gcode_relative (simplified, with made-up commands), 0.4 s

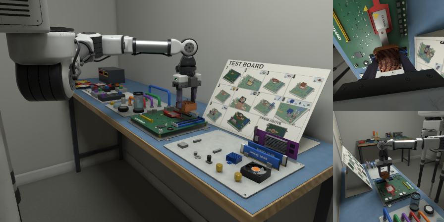R 760 133 93, 0 0 -100, 100 0 0, 57. Base. Camera 147 -606 353, 55 79 -29, 82 -57 1

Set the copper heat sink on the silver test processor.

G91 G1 X-0.2 Y75.1 Z-2.1 A0.0 B0.0 C0.0 S47.5
